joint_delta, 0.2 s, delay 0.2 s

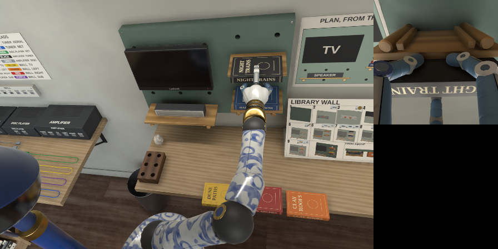R joints 99 48 87 102 -58 -13 -49, 629 -288 528, 100 1 4, -3 85 52, 42, tips 0 -29 147, 24 12 147, -26 17 146. Torso joints 486. Base. Camera -195 -310 1186, 63 27 -73, 20 -96 -18

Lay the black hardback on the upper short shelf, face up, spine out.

R501502504499497509503510t500500500i494504498m486508499
